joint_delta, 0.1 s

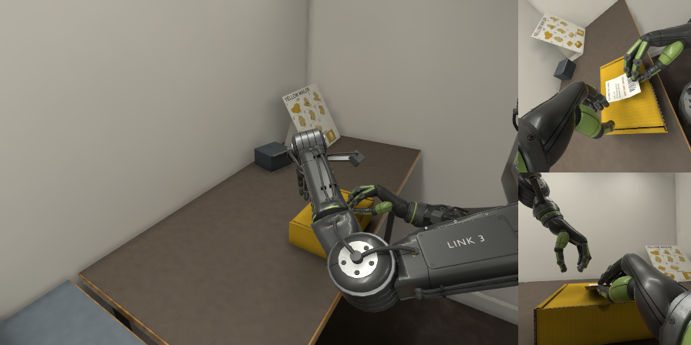R joints -20 14 -34 120 -92 -36 123, 405 -74 902, 84 36 -41, 54 -46 70, 3, tips 15 42 124, 21 53 125, 4 65 125, -13 68 121, -27 61 109. L joints 63 21 -60 89 75 -76 -21, 492 -5 937, 0 6 -100, -20 98 6, 30, tips 15 -24 124, 21 -69 125, 4 -70 125, -13 -70 122, -27 -72 109. Torso joints 427. Base. Camera 288 669 1396, 43 -78 -46, -89 -46 -4

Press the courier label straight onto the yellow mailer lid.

R500501500500500500501498t500501499i499499500m500500500l500500500 L529422465416500471446500t500500500i500500500m500500500l500500500 B500500500
